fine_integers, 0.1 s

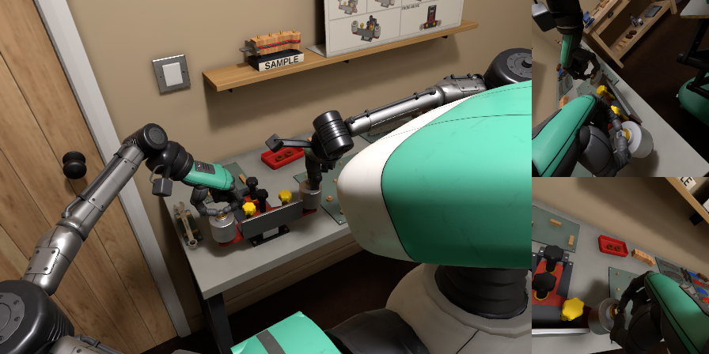R 469 -90 132, 1 0 -100, 89 -46 1, 2, tips 17 34 106, 19 58 108, 6 44 64, -10 41 57, -22 41 52. L 482 132 133, 1 -1 -100, 20 98 -1, 2, tips 19 -33 107, 19 -58 109, 7 -44 63, -10 -42 56, -22 -42 51. Base. Camera -24 263 627, 71 -34 -62, -46 -88 -5
46886,-8979,13250,26845,16288,156,167,1738,3426,10604,1859,5823,10837,638,4363,6396,-976,4077,5722,-2203,4089,5207,48232,13190,13283,3126,31136,-189,223,1877,-3345,10663,1856,-5769,10867,657,-4366,6322,-970,-4177,5649,-2209,-4158,5142,0,0,0

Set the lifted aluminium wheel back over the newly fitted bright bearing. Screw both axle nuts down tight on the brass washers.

46895,-8934,13198,26782,16320,139,321,1743,3293,10546,1764,6033,10784,636,4318,6446,-998,4097,5719,-2188,4044,5259,48350,13151,13322,3140,31188,-151,496,1828,-3091,10664,1857,-5973,10814,655,-4327,6373,-1000,-4118,5680,-2193,-4158,5200,10,-3,0
